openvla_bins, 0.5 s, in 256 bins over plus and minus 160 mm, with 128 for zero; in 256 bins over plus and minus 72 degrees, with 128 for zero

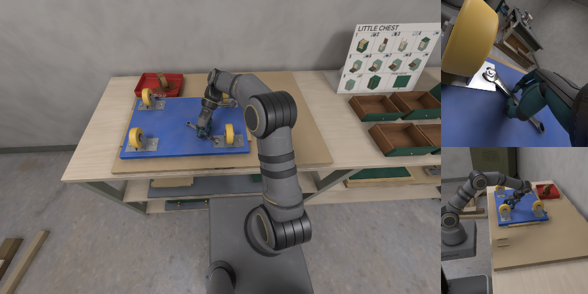R -66 -50 672, -6 61 79, -55 64 -54, 8, tips 14 23 91, 15 51 92, 5 38 53. Base. Camera 592, 0 -54 -84

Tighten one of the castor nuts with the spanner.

115 121 134 131 130 129 27 128 129 128 128 129 128 128 127 133 128 128 128
